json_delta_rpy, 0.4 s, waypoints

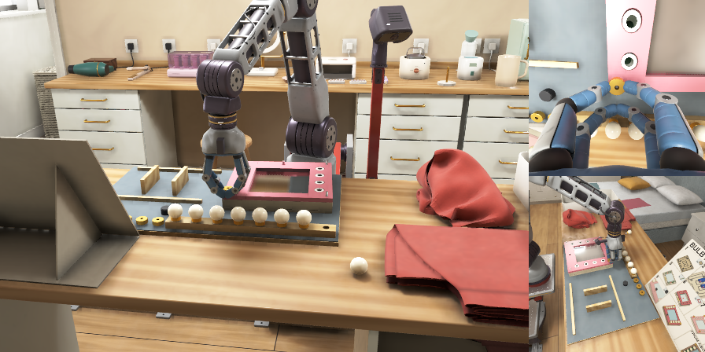R 769 -162 866, -1 0 -100, -7 100 0, 16, tips 18 -16 146, 18 17 146, -18 5 143, -18 -5 142. Base. Camera 1786 86 1314, -92 -15 -37, -15 99 -2

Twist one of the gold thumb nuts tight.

{"arm": {"position": {"x": -6.4, "y": -15.9, "z": -0.1}, "rotation": {"roll": -0.5, "pitch": -0.2, "yaw": -53.7}, "grip": 0.01, "thumb": {"thumb_x": 0.0, "thumb_y": 27.3, "thumb_z": -14.0}, "index": {"index_x": 0.0, "index_y": -38.4, "index_z": -22.6}, "middle": {"middle_x": 0.0, "middle_y": -27.2, "middle_z": -18.3}, "ring": {"ring_x": 0.0, "ring_y": 27.1, "ring_z": -18.3}}, "base": {"forward": 0.0, "left": -0.1, "turn_left": 0.0}}
